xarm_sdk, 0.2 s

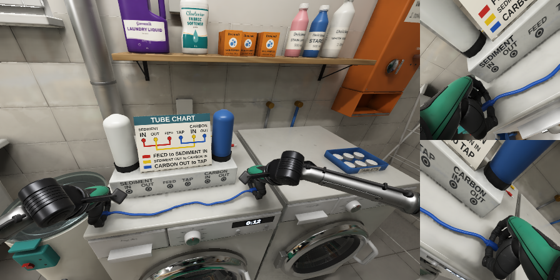R 504 -259 19, 0 -5 -100, 100 2 0, 3, tips 18 33 106, 18 58 108, 7 45 63, -10 42 56, -22 42 51. L 497 204 20, 0 5 -100, -100 -1 -1, 3, tips 18 -34 106, 18 -59 108, 6 -45 63, -10 -41 57, -22 -41 51. Base. Camera 157 -19 451, 84 -19 -50, -21 -98 3
right.set_servo_cartesian([503.9, -259.2, 19.2, 179.8, 2.6, 90.9])
right.set_gripper_position(27)
right.move_thumb(17.5, 33.4, 106.3)
right.move_index(18.2, 58.3, 108.0)
right.move_middle(6.5, 44.6, 63.3)
right.move_ring(-9.8, 41.8, 56.1)
right.move_little(-21.8, 41.5, 51.0)
left.set_servo_cartesian([497.1, 204.1, 19.5, -179.7, 3.1, -89.2])
left.set_gripper_position(25)
left.move_thumb(17.6, -33.8, 105.9)
left.move_index(18.3, -58.6, 107.5)
left.move_middle(6.4, -44.6, 63.0)
left.move_ring(-10.0, -41.5, 56.5)
left.move_little(-21.7, -41.1, 51.5)
base.move(0.0, 0.0, 0.0)

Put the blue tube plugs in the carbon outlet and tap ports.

right.set_servo_cartesian([489.5, -257.3, 45.1, 180.0, 10.3, 90.5])
right.set_gripper_position(0)
right.move_thumb(17.5, 36.4, 104.3)
right.move_index(19.0, 52.1, 105.5)
right.move_middle(6.5, 44.6, 63.4)
right.move_ring(-10.6, 43.6, 55.4)
right.move_little(-21.5, 41.7, 50.8)
left.set_servo_cartesian([487.4, 212.3, 44.4, -179.7, 10.3, -89.7])
left.set_gripper_position(0)
left.move_thumb(17.6, -36.8, 104.0)
left.move_index(19.3, -53.5, 104.8)
left.move_middle(6.4, -44.8, 62.7)
left.move_ring(-10.2, -42.7, 56.0)
left.move_little(-21.4, -41.2, 51.4)
base.move(-0.1, 0.0, 0.0)
